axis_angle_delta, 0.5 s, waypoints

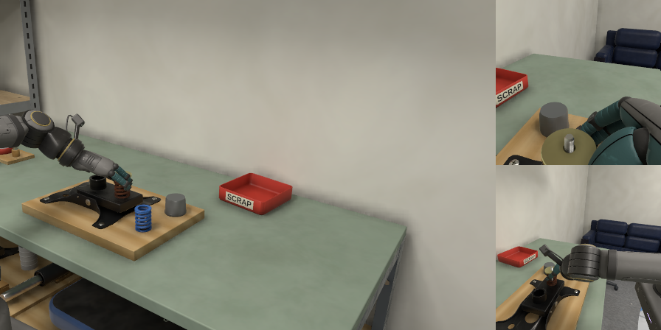R 532 133 97, 66 -10 -74, -15 -99 1, 29, tips 13 15 104, 17 57 105, 4 58 105. Base. Camera -194 -507 493, 86 38 -34, 43 -90 7

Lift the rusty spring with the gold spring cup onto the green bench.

position: 0.0 0.1 2.6; rotation: 0.64 -0.36 0.68 0.1; gripper: 1.4; thumb: 0.1 2.0 -0.4; index: 0.0 -1.4 -0.4; middle: 0.0 -0.9 -0.3
base: 0.0 0.0 0.0
